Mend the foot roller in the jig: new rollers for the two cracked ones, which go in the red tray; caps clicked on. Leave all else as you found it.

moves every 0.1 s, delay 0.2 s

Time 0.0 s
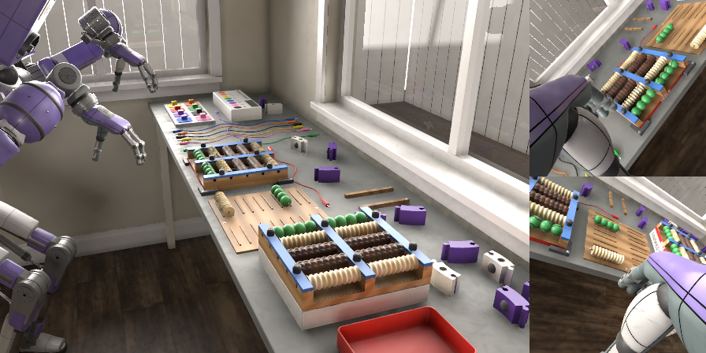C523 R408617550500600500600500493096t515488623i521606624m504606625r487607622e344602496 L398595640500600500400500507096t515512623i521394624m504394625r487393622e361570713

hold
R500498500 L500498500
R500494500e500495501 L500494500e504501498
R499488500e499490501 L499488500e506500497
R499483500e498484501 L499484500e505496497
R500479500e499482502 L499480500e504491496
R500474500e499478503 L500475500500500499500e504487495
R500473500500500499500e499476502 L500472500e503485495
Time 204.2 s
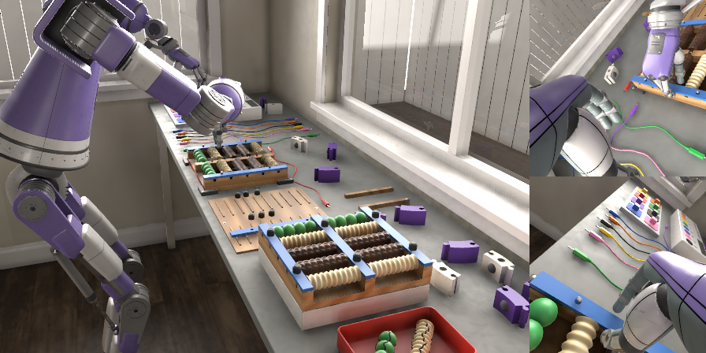C523 R460640649501600500469500595021t515521624i515571626m507544566r490542559e464588553 L432607685500600500402500520061t515491624i521415625m504415625r488415622e344523692

R515490455m499500506r500499505
R518495448m499501505r500499504
R517500447
R518500446
R517501447e502491451
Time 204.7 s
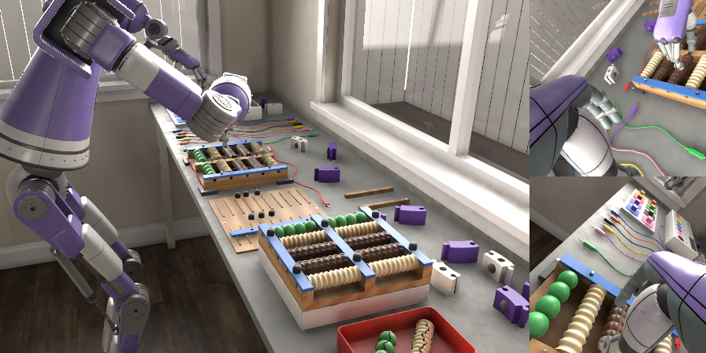C523 R467635627501600501470500595026t515518624i515575626m506543574r490540566e468587531 L433607685500600500402500520061t515491624i521415625m504415625r488415622e344523692

R518500446
R517501447499499501500
R518500446
R517500447
R517500448
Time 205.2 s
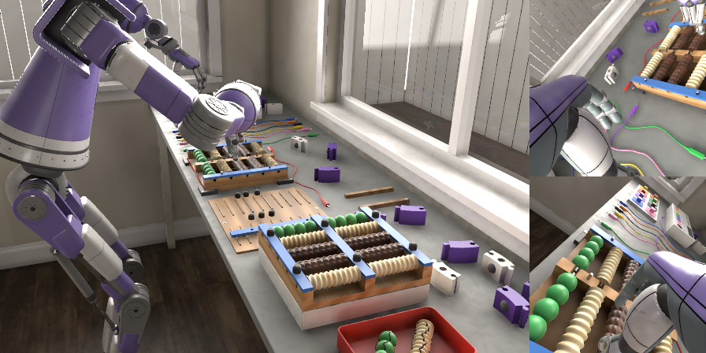C523 R477635599500600500469500595026t515518624i516575626m506543574r490540566e467582507 L433607685500600500402500520061t515491624i521415625m504415625r488415622e344523692

R518501448
R518501447
R518500446
R517500447
R517500447
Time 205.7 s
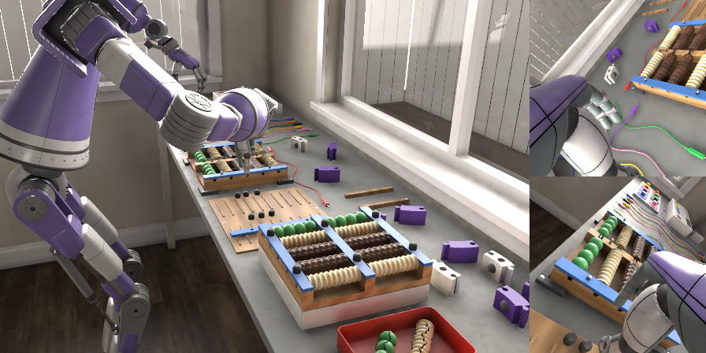C523 R486635572500600500469500595026t515518624i516575626m506543574r490540566e461575487 L433607685500600500402500520061t515491624i521415625m504415625r488415622e344523692

R518501446500499500500e489482477
R518501446
R518500447
R517500447
R517503448499500500500
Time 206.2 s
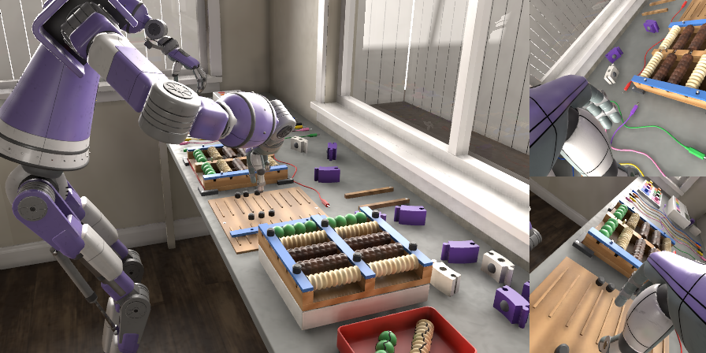C523 R495635545500600501468499595026t515518624i516575626m506543574r490540566e455566476 L433607685500600500402500520061t515491624i521415625m504415625r488415622e344523692

R515514454
R512524464
R506528479
R503522493
R500513500
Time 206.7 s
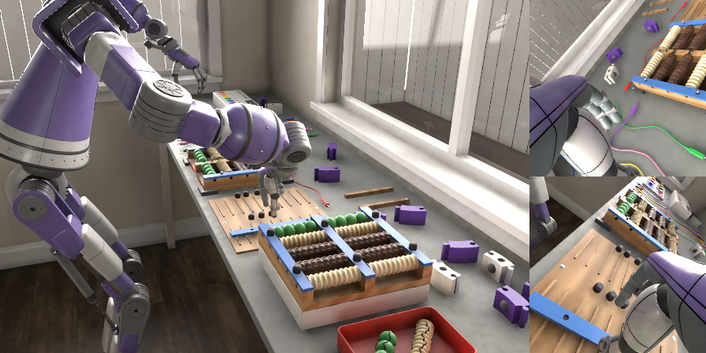C523 R502643524500600500468499595026t515518624i516575626m506543574r490540566e453567474 L433607685500600500402500520061t515491624i521415625m504415625r488415622e344523692

R500505500
hold
hold
R500505501500499500500t500503500i500497500
R499510501t500505500i500495500
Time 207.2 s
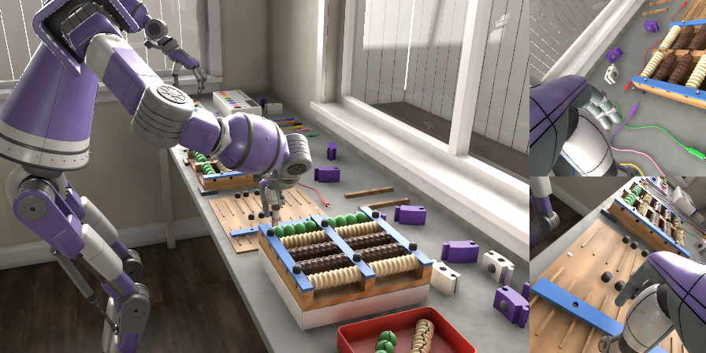C523 R502646524500600500468500595026t515518624i516575626m506543574r490540566e453569475 L432607685500600500402500520061t515491624i521415625m504415625r488415622e344523692

R499512501t500505500
R500510501t500505500i500495500
R500507501t500504500i500495500
R500505500t499504500i499495500
R500502500500499500500t499504500i499494500
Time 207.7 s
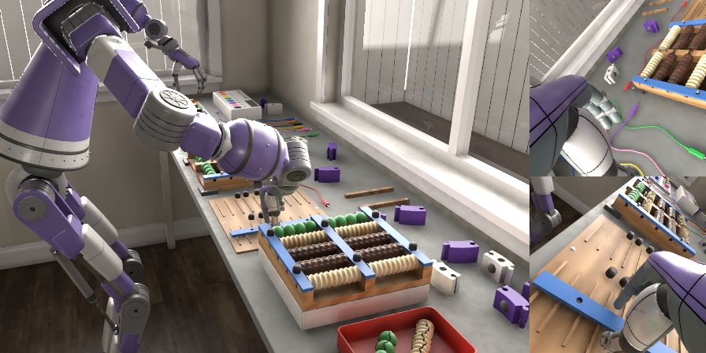C523 R502651525500600500467500594016t515525624i516569626m506543574r490540566e454572477 L432607685500600500402500520061t515491624i521415625m504415625r488415622e344523692

R500501500t500504500i500494500e502497501
Rt500504500i500494500
Rt500504500i501493500
Rt500502500i500498500
Rt501507498i501492497
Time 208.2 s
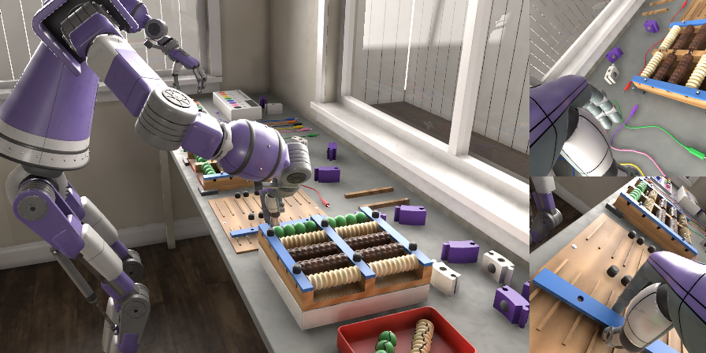C523 R502652525500600500466500594008t515529625i515562626m506543574r490540566e454571478 L432607685500600500402500520061t515491624i521415625m504415625r488415622e344523692

Rt501514496i502485495m500500497r500500497
R500499500t502519493i503481492
R500493500t502518494r500500497
R500485500t502519494i503481493m500500497r500500497
R500477500
R500473500m500500497r500500497
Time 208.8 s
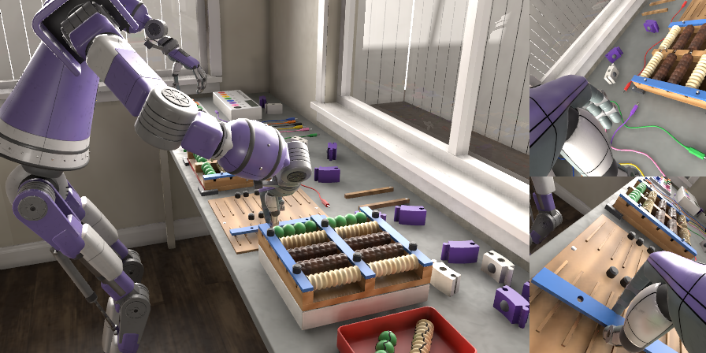C523 R502649524500600500466500594006t515530624i516560625m506543571r490540562e454570477 L433607685500600500402500520061t515491624i521415625m504415625r488415622e344523692

R501471500m500500497r500501497
R500472501
R498475507m500500497r500501498
R495479516
R490487532m500500497r500501498
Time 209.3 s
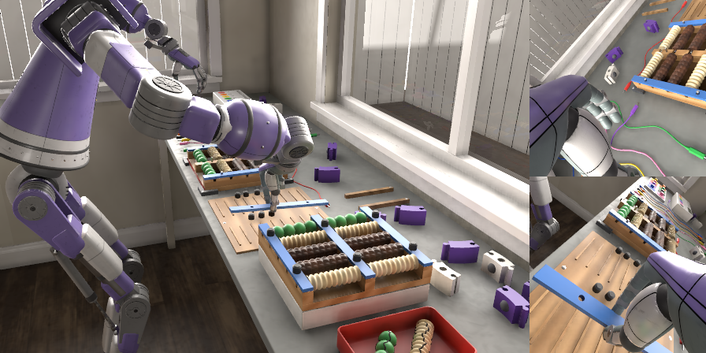C523 R502635525500600500466500594006t515531624i516560625m506544567r490541558e453563472 L433607685500600500402500520061t515491624i521415625m504415625r488415622e344523692

R485496545
R481500554e509508510
R481500557m500501498r500501499
R482499555500501500500
R481500557
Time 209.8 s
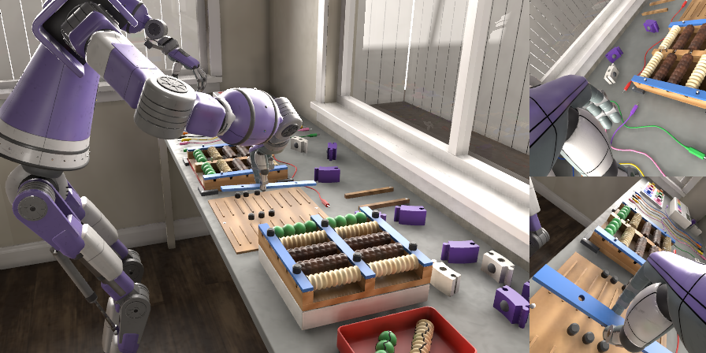C523 R494632547500600500466500594006t515531624i516560626m506544564r490542556e456566476 L432607685500600500402500520061t515491624i521415625m504415625r488415622e344523692

R482500554
R482500555501500500500
R482500554
R482500555e515514533
R481500555
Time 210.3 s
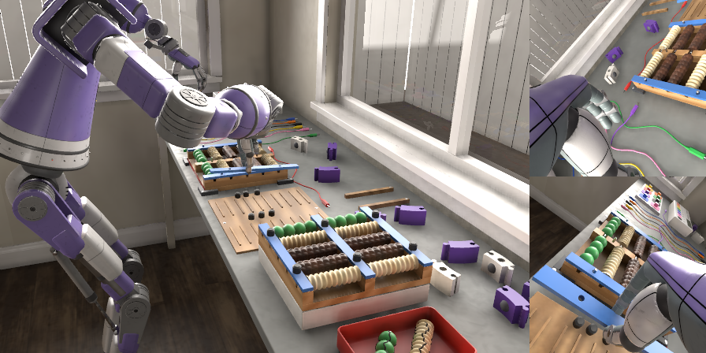C523 R484632576500600500467500594007t515531624i516560626m506545562r490543555e463575489 L433607685500600500402500520061t515491624i521415625m504415625r488415622e344523692

R482499555
R481500555
R482499555
R482500555
R483503552
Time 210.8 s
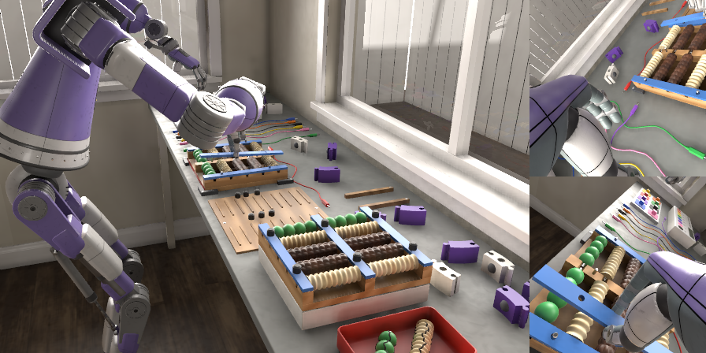C523 R474632604499600500467500594007t515531624i516560626m506545562r490543555e469582511 L432607685500600500402500520061t515491624i521415625m504415625r488415622e344523692

R488512536
R493522519501501500500
R497522505
R500514501
R500506500
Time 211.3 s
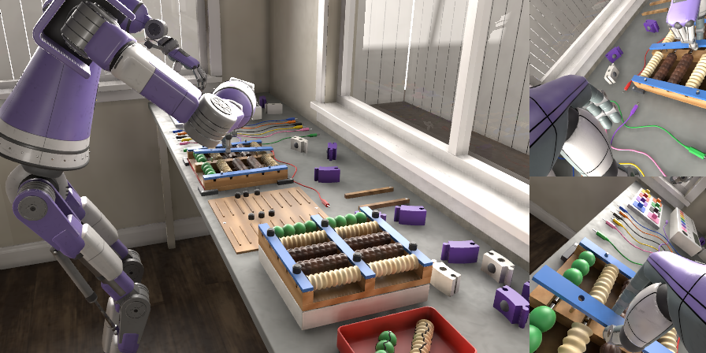C523 R469639620499600500468500595007t515531624i516560626m506545562r490543555e468588526 L432607685500600500402500520061t515491624i521415625m504415625r488415622e344523692

hold
hold
R500500499
R501500499
R501501499
hold
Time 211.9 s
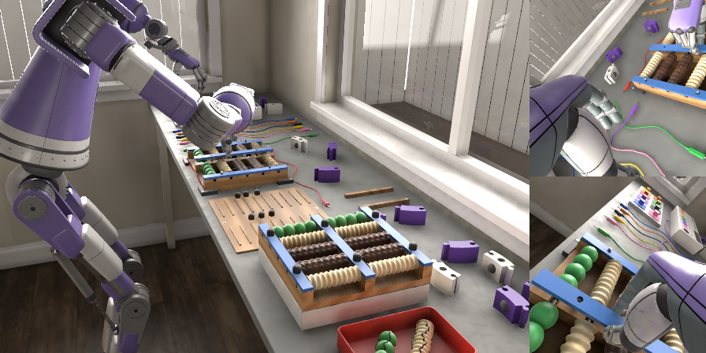C523 R469640620500600500468499595007t515531624i516560626m506545562r490543555e467588525 L432607685500600500402500520061t515491624i521415625m504415625r488415622e344523692

R500502500e503497500
R500502500e503497501
R500502500e501499501
R500502500
hold
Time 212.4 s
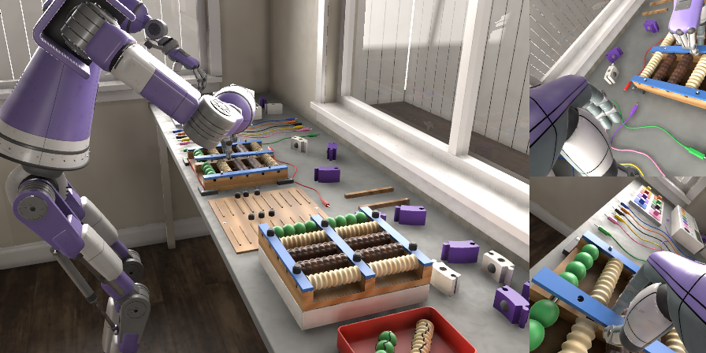C523 R469641620500600500468500595007t515531624i516560626m506545562r490543555e468587525 L433607685500600500402500520061t515491624i521415625m504415625r488415622e344523692

hold
R500500500
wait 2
R500502500
R500503500
R500504500
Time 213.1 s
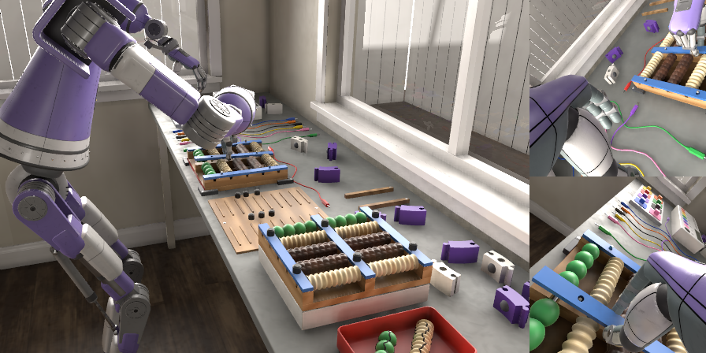C523 R469642620500600500468499595007t515531624i516560626m506545562r490543555e468588525 L432607685500600500402500520061t515491624i521415625m504415625r488415622e344523692

R500504500
R500503500
R500502500
R500501500
R500501500
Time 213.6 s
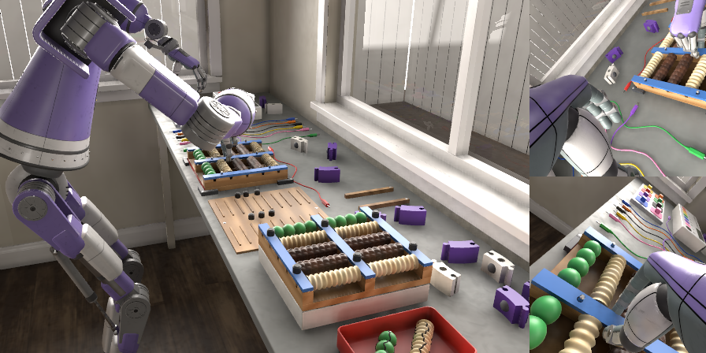C523 R469644620500600500468499595007t515531624i516560626m506545562r490543555e467588526 L432607685500600500402500520061t515491624i521415625m504415625r488415622e344523692

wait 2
Rt501510497i502491497
R500500500499501500500t501500500i500499500
Rt500499500i500501500
Rt500498500i500501500
R500499500t500498500i500502500
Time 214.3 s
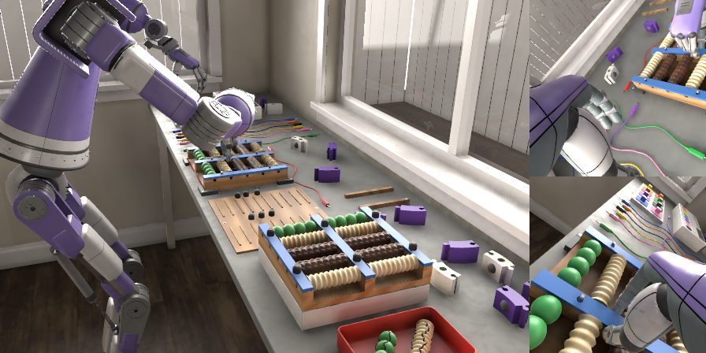C523 R469644620500600500469500595008t515529624i516561626m506545562r490543555e467588526 L432607685500600500402500520061t515491624i521415625m504415625r488415622e344523692

R500497500t500498500i499502500
R500490500t500493500i499510499m500499504r500499504
R501482497t500494500r500499505
R504479484t500496500i500506500m500499508r500499505
R508483468r500499506
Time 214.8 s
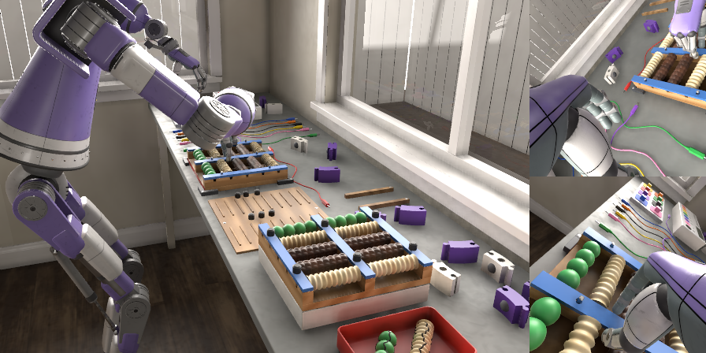C523 R469641620500600500469500595017t515524624i515568625m506544564r490542557e468587525 L433607685500600500402500520061t515491624i521415625m504415625r488415622e344523692

R511490455m500500503r500499505
R512497449m500500502r500499504
R513500446m500500502
R513501447
R513500447m500500502r500500501
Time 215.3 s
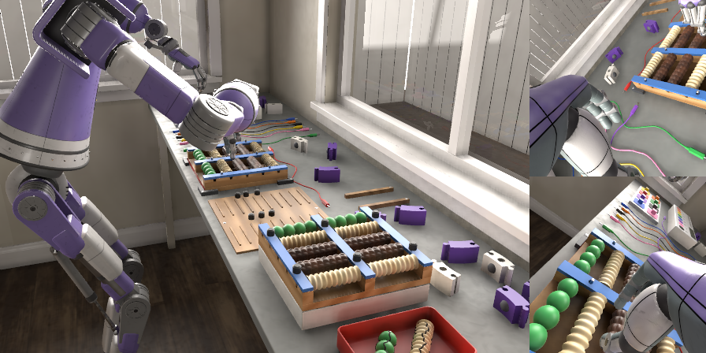C523 R474635601500600500469500595020t515522624i515572626m506543571r490540565e467582505 L433607685500600500402500520061t515491624i521415625m504415625r488415622e344523692

R513500447500499500500m500500502
R514500446
R513501447e486479466
R513501447
R513500448
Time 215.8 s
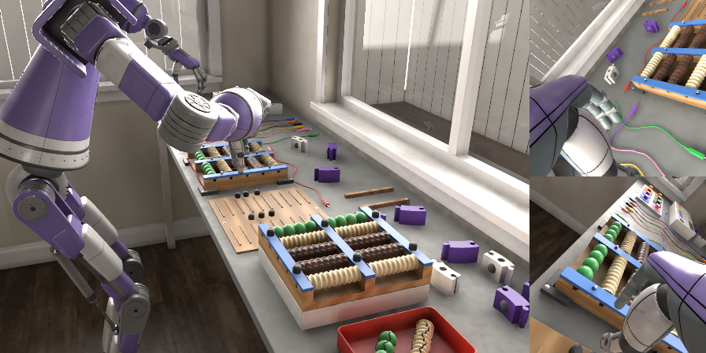C523 R481635573500600500468500595020t515522624i515572626m506543574r490540566e460573485 L433607685500600500402500520061t515491624i521415625m504415625r488415622e344523692

R513500447
R513502447
R512513455
R509524464
R505527478
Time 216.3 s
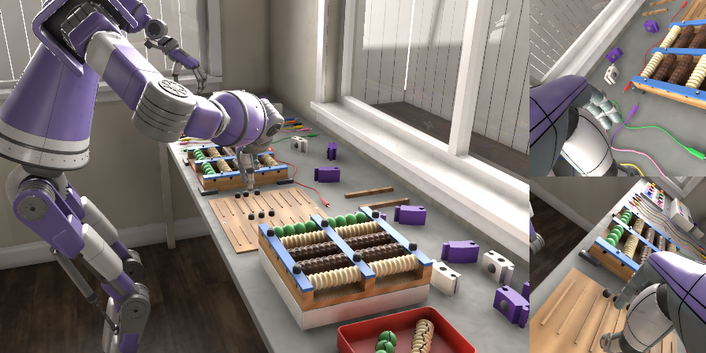C523 R489637545500600500468500595020t515522624i515572626m506543574r490540566e452565473 L432607685500600500402500520061t515491624i521415625m504415625r488415622e344523692

R502522492
R500513499
hold
hold
R500500500
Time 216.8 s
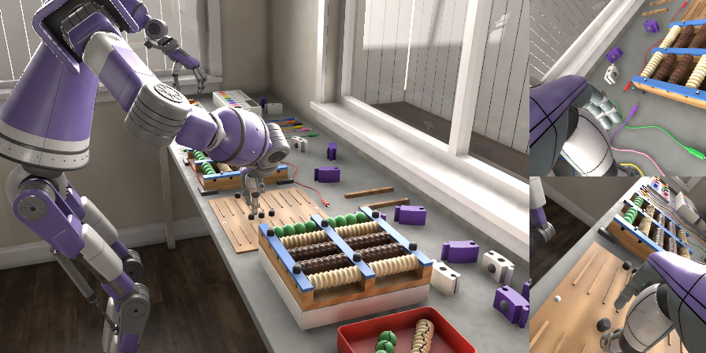C523 R490646539500600500468500595020t515522624i515571626m506543574r490540566e451568473 L433607685500600500402500520061t515491624i521415625m504415625r488415622e344523692

hold
R500504501t500505500i500494500
R499509502
R499513501t500505500i500493500
R500512501t500505500i500493500
R500509501t500504500i500493500
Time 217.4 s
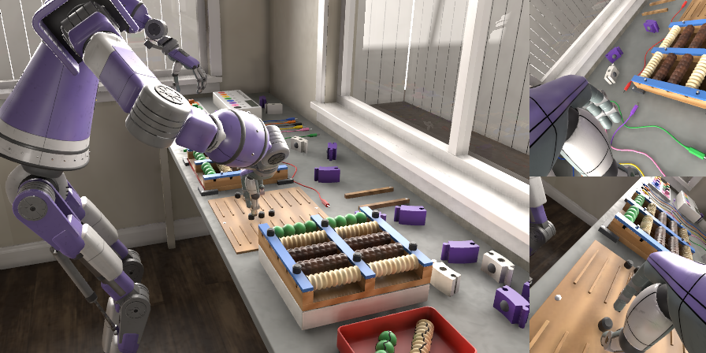C523 R490648539500600500468500595014t515526624i515567626m506543574r490540566e451569474 L432607685500600500402500520061t515491624i521415625m504415625r488415622e344523692

R500506501t500504500i501493500
R500504499t500504500i501493500
Rt500505500i501493500
Rt500506498i501493497r500500499
Rt501512496i502487494m500500497r500500497
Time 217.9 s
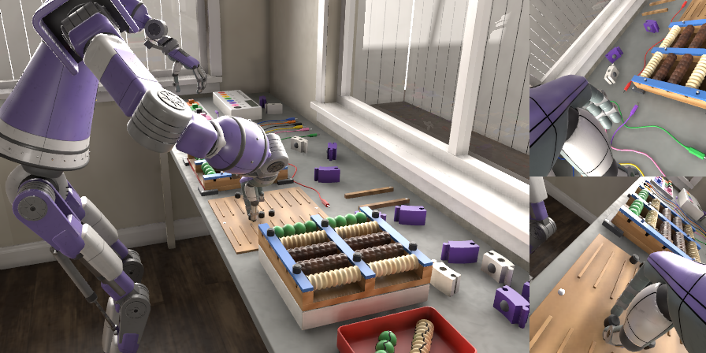C523 R490652540500600500468500595005t515531625i516558627m506543574r490540566e451571475 L432607685500600500402500520061t515491624i521415625m504415625r488415622e344523692

R500501500t502518494i503482492
Ri503483493m500500497r500500497
R500495500t502518494m500500497r500500497
R500485500m500500497e501489495
R501470501m500500497r500500497e501482491
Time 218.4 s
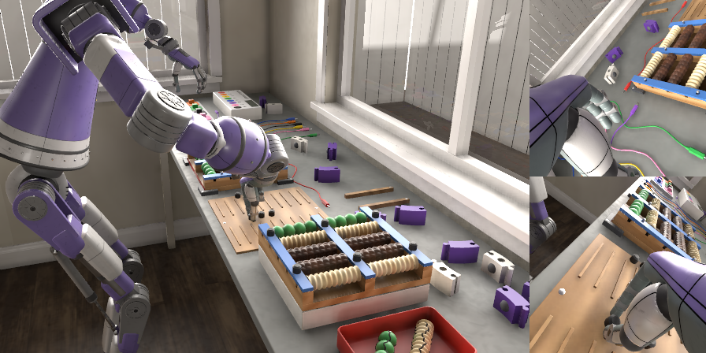C523 R490652540500600500468500595003t515532624i516556625m506543571r490540563e451571475 L432607685500600500402500520061t515491624i521415625m504415625r488415622e344523692

R500457503e500478489
R499458514m500500497r500501497
R498471533
R498484549
R497494555m500500497r500501498
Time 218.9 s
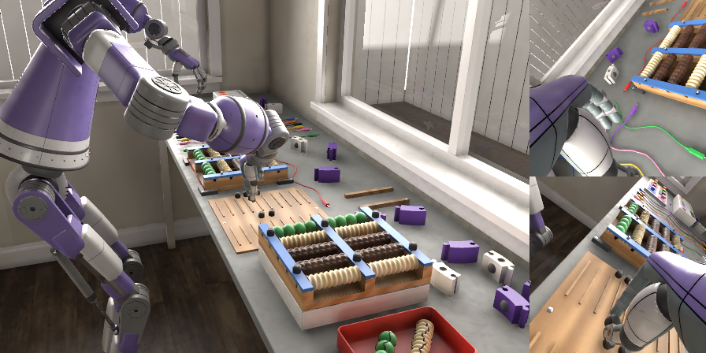C523 R490634546500600500468500595003t515532624i516557625m506544566r490541558e453564473 L432607685500600500402500520061t515491624i521415625m504415625r488415622e344523692

R497498557
R497500557
R497501556m500501499r500501499e521515536
R497500557
R497500556
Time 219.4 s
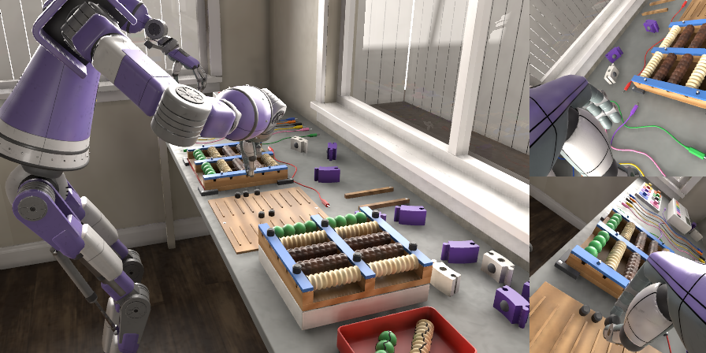C523 R488633571500600500468500595003t515532624i516557625m507544563r490542556e463574489 L432607685500600500402500520061t515491624i521415625m504415625r488415622e344523692

R497500555
R497500555
R496500556
R496500557
R497500555
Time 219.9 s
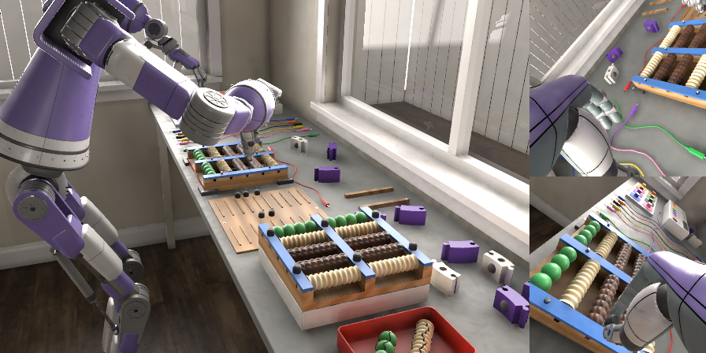C523 R486633600499600500468500595004t515532624i516557625m507545563r490543555e471580513 L432607685500600500402500520061t515491624i521415625m504415625r488415622e344523692

R497500556e506500552
R497500556e504497553
R497499556
R497500556
R497500555
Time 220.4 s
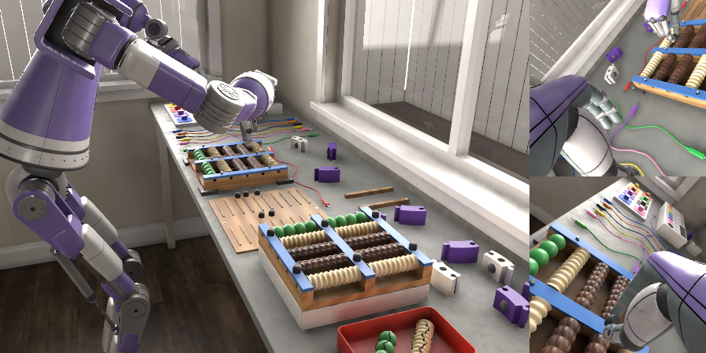C523 R484633632499600499468500595004t515532624i516557625m507545563r490543555e473580540 L433607685500600500402500520061t515491624i521415625m504415625r488415622e344523692

R497501555
R497504546e488485550
R498511528e492487533
R500514513e495492518
R501512503e497499507
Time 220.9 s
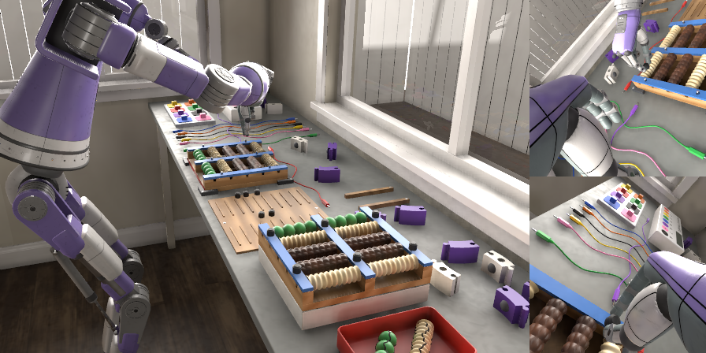C523 R482634655499600499468500595004t515532624i516557625m507545563r490543555e467575566 L432607686500600500402500520061t515491624i521415625m504415625r488415622e344523692

R501507501e499500502
Re500501500
hold
hold
hold
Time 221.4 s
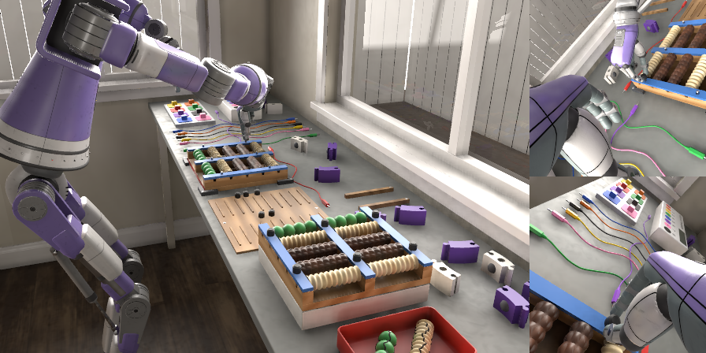C523 R482639657500600500468500595004t515532624i516557625m507545563r490543555e466574568 L432607685500600500402500520061t515491624i521415625m504415625r488415622e344523692

R500501500
R500502501
R500502501e500496503
R500502501e501495502
R501502500
R500504500
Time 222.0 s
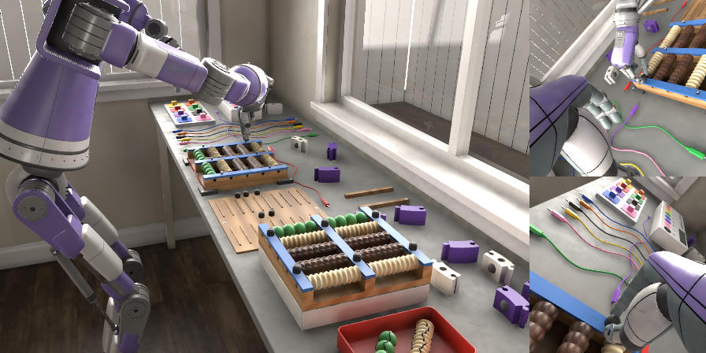C523 R482639657500600500468500595004t515532624i516557625m507545563r490543555e466573569 L433607685500600500402500520061t515491624i521415625m504415625r488415622e344523692

R500503500
R500504500
hold
hold
hold
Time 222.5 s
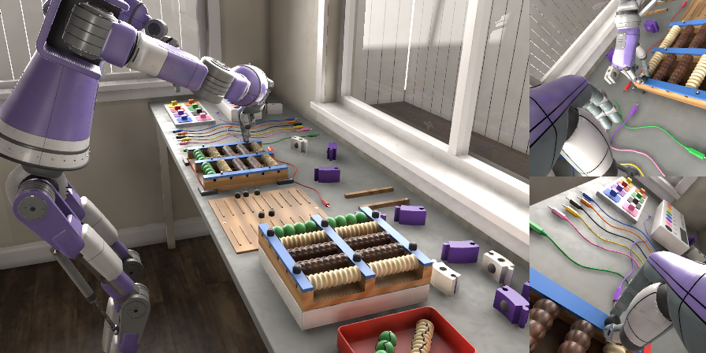C523 R482641657500600500468500595003t515532624i516557625m507545563r490543555e466574570 L432607685500600500402500520061t515491624i521415625m504415625r488415622e344523692

Rt501509497i501491497
R500501500500501500500t500499500i500499500
Ri500501500
Rt500499500i500501500
R500500500t500498500i500502500
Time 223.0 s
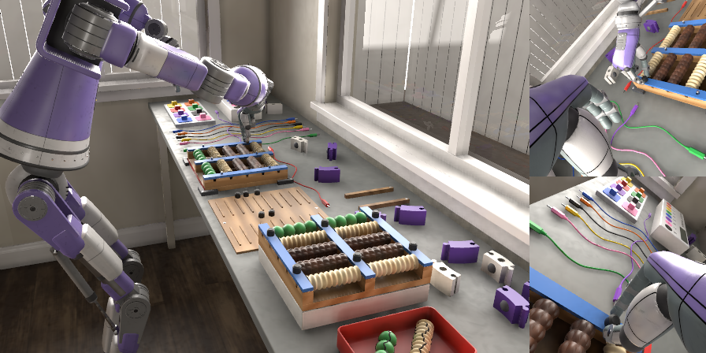C523 R482641657500600500469500595006t515530624i516558626m507545563r490543555e466574569 L432607685500600500402500520061t515491624i521415625m504415625r488415622e344523692

Rt500497500i500502500
R500499500t500494500i499510499m500499504r500498504
R500497500t500496500i499508499r500499505
R500491500t500499500i499506500m500498505r500499506
R501487498500499500500m500500506r500499506
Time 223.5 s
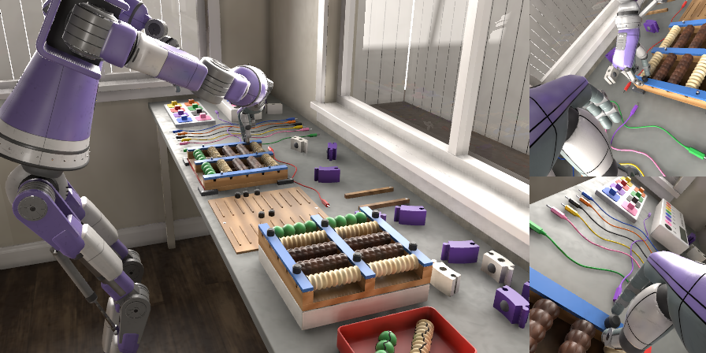C523 R482641657500600500469500595015t515525624i515566625m507544566r490542559e466574569 L432607685500600500402500520061t515491624i521415625m504415625r488415622e344523692

R504488489r500499505
R507495481m500501504
R506503483
R502509493m499500502r500500501
R500512500m499500502
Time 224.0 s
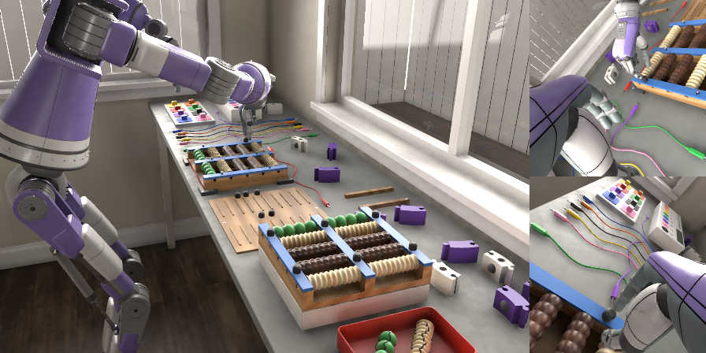C523 R484637651500600500468500595015t515526624i515568626m507544572r490541565e470573562 L433607685500600500402500520061t515491624i521415625m504415625r488415622e344523692

R500515499
R500517498m500500501
R501518496
Ri500504501
R501515495
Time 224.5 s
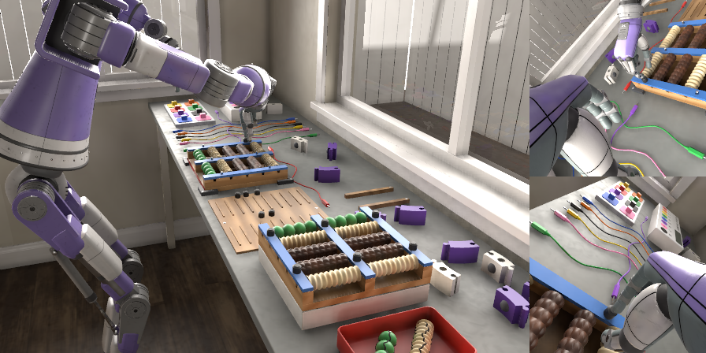C523 R484638653499600503468497595012t515526624i515564624m506543574r490541566e469574563 L432607685500600500402500520061t515491624i521415625m504415625r488415622e344523692

R501506495i499506502
R501496495
R500495497i499505502e505492498
R500496500
Ri500499500
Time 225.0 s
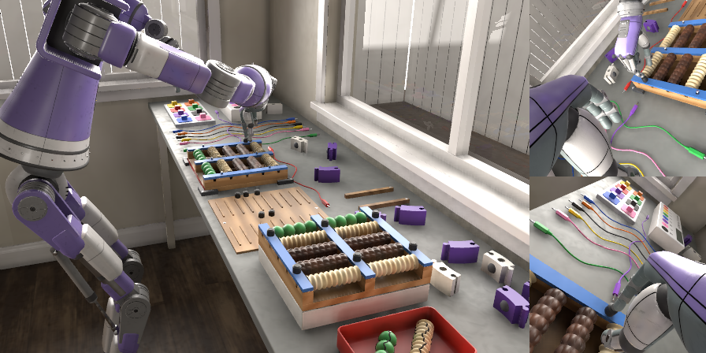C523 R484637651500600500468500595016t515526624i515570626m506543574r490541566e470573562 L433607685500600500402500520061t515491624i521415625m504415625r488415622e344523692

Ri500497499
R500500498t500498500i500499499
R500498490t500496500i500502499
R500497478i500503500
R500497463
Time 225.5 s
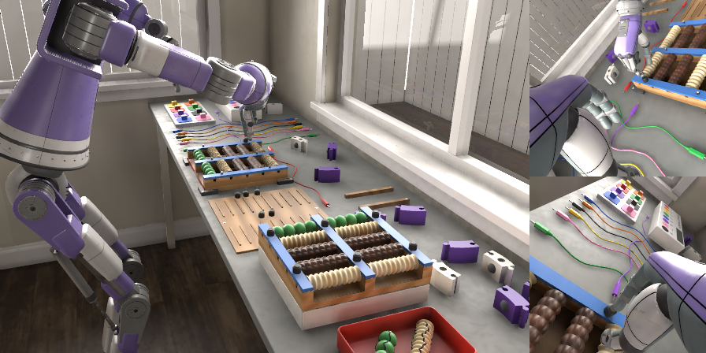C523 R484636650500600500468500595017t515524624i515569625m506543574r490541566e471572560 L433607685500600500402500520061t515491624i521415625m504415625r488415622e344523692

R500499453
R501500447
R501500446e507499445
R500500445e504496446
R500501446
